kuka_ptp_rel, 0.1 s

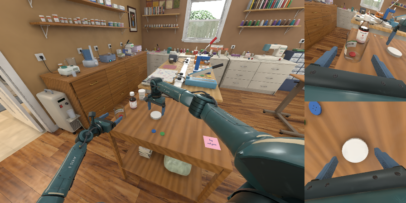R joints 74 26 -69 42 -109 89 -107, 623 -297 846, -1 0 -100, 86 51 -1, 100. L joints 34 3 -26 66 -114 27 -51, 665 -17 862, 71 -67 -20, -69 -73 0, 94. Torso joints 364. Camera 110 -36 1311, 76 -34 -56, -41 -91 0

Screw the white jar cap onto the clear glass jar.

R: PTP_REL {A1 -0.31, A2 0.14, A3 0.20, A4 -0.04, A5 0.22, A6 -0.40, A7 -0.30}
R: GRIP(95.2)
L: PTP_REL {A1 0.69, A2 -0.56, A3 -0.15, A4 -1.70, A5 1.18, A6 -0.50, A7 -1.47}
